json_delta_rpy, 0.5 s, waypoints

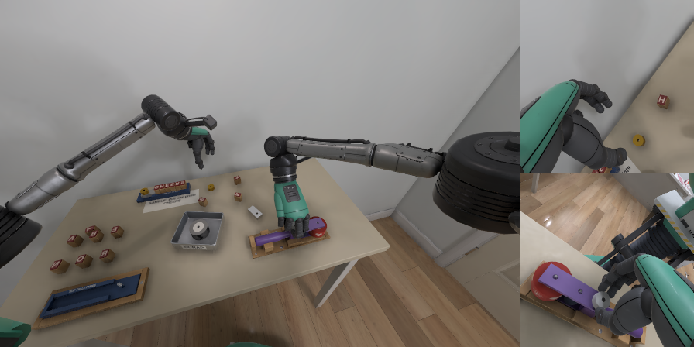R 430 -27 66, 0 -1 -100, -92 -39 0, 20, tips 14 28 124, 24 63 125, 6 63 124, -10 40 62, -21 39 56. L 592 279 152, 0 1 -100, -100 -1 0, 63, tips 15 -8 125, 24 -85 125, 6 -86 126, -10 -40 66, -21 -39 59. Base. Camera 150 15 490, 75 13 -65, 16 -99 -2

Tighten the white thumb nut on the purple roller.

{"right": {"position": {"x": -0.3, "y": -2.3, "z": -0.7}, "rotation": {"roll": -0.1, "pitch": -0.4, "yaw": -66.7}, "grip": 0.04, "thumb": {"thumb_x": 2.8, "thumb_y": 12.1, "thumb_z": -2.8}, "index": {"index_x": -1.3, "index_y": -6.7, "index_z": -2.0}, "middle": {"middle_x": -0.9, "middle_y": -5.8, "middle_z": -2.1}, "ring": {"ring_x": 0.1, "ring_y": 0.9, "ring_z": -4.4}, "little": {"little_x": -0.4, "little_y": 1.1, "little_z": -3.3}}, "left": {"position": {"x": 0.2, "y": -0.4, "z": 0.4}, "thumb": {"thumb_x": 0.1, "thumb_y": 0.1, "thumb_z": 0.0}, "index": {"index_x": 0.0, "index_y": -0.1, "index_z": 0.0}, "middle": {"middle_x": 0.0, "middle_y": 0.2, "middle_z": 0.0}, "ring": {"ring_x": 0.0, "ring_y": 0.1, "ring_z": 0.0}, "little": {"little_x": 0.1, "little_y": 0.5, "little_z": 0.1}}, "base": {"forward": 0.1, "left": 0.1, "turn_left": 0.0}}
